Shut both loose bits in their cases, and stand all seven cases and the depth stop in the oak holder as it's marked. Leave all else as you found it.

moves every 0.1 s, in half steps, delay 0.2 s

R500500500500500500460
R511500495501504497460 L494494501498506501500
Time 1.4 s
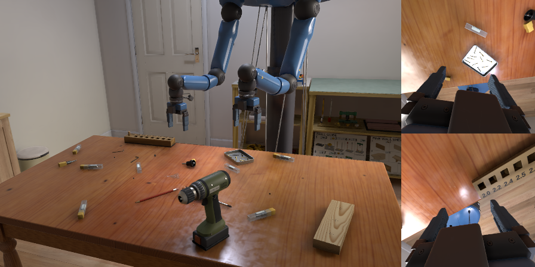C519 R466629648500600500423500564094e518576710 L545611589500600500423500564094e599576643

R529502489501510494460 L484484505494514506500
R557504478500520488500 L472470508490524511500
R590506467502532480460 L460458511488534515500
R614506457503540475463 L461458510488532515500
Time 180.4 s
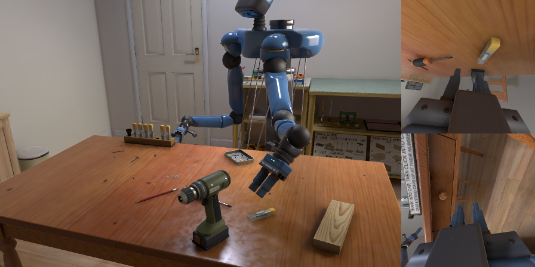C519 R451677704464545418484583553022e551651766 L541635491436571470542500409034e583605587

B481519502
B480519502
B485514502
B494506501
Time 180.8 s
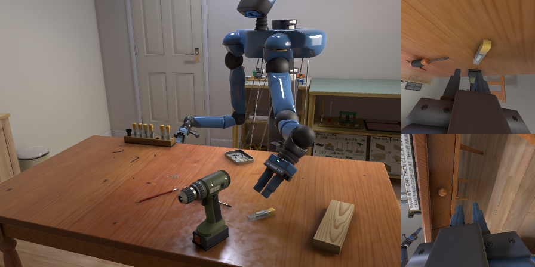C519 R458677701464545418483583553022e560651762 L549635488436571470542500409034e593605584

hold
hold
hold
hold
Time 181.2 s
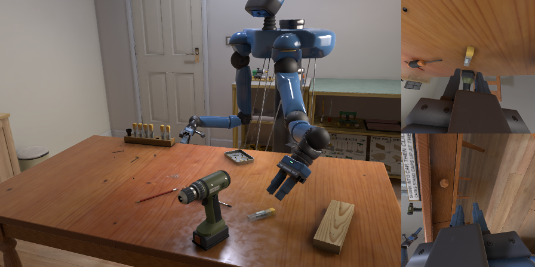C519 R462677699464545418483583553022e562651762 L553635486436571470542500409034e595605583

hold
hold
hold
hold
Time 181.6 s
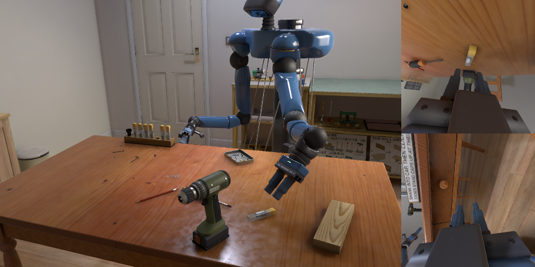C519 R462677699464545418483583553022e562651762 L553635486436571470543500410034e595605583

hold
L500510500
L499522498
L496534498
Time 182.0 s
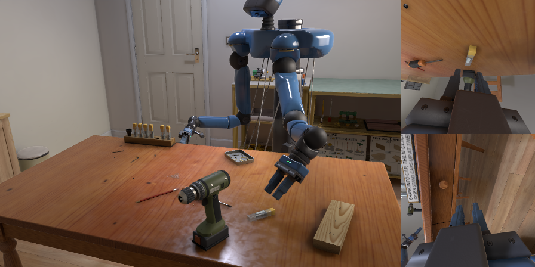C519 R462677699464545418483583553022e562651762 L553636486436571470543500410034e595605583

L493540497
L496540498
L500534500
L500528500
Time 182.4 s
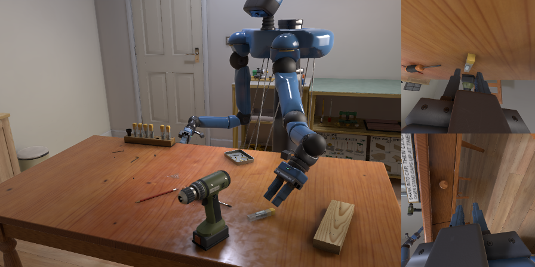C519 R462677699464545418483583553022e562651762 L552644486436571470542500409034e595605583

L500524500
L500512500
hold
hold
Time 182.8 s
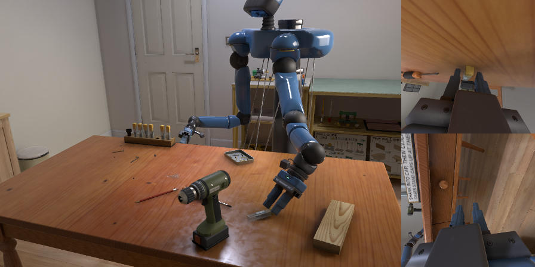C519 R462677699464545418483583553022e562651762 L552650486436571470543500410034e595605583

L501500502500502500479
hold
hold
L500498500
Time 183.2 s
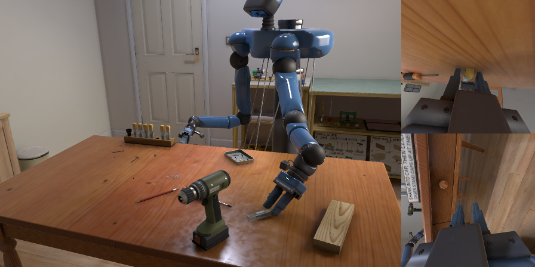C519 R462677699464545418483583553022e562651762 L552650486436571470542500409027e595605583

hold
hold
hold
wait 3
L502500499
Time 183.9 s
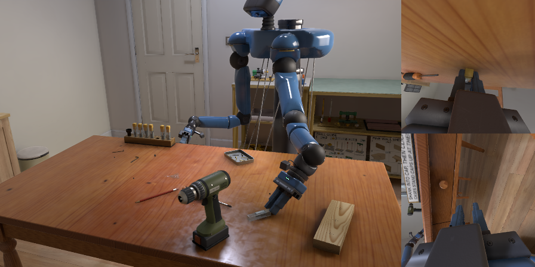C519 R462677699464545418483583553022e562651762 L552650486436571470542500409017e595604583

hold
L503498501
L501498502
hold
L500496500
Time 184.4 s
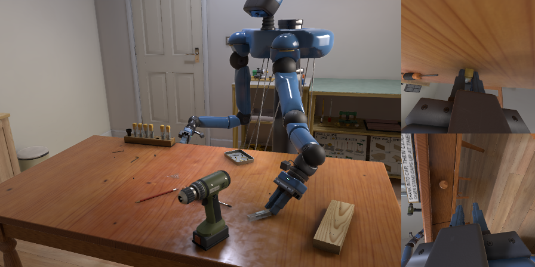C519 R462677699464545418483583553022e562651762 L552650486436571470542500409017e595604583

L500484500
R498500501 L500468500
R493500500 L498452504499500498500
R487502501503500501500 L490442511495502496500
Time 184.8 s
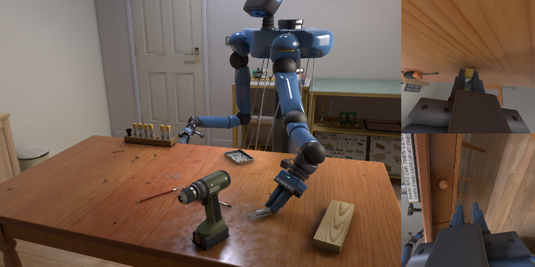C519 R462677699464545418483583553022e562651761 L552646486436571470542500409017e595605583

R485502502 L474442530485510488500
R484500501503500501500 L458446550475518478500
R482502502504498502500 L440448566468524471500
R482504502504498502500 L430448580464530468500
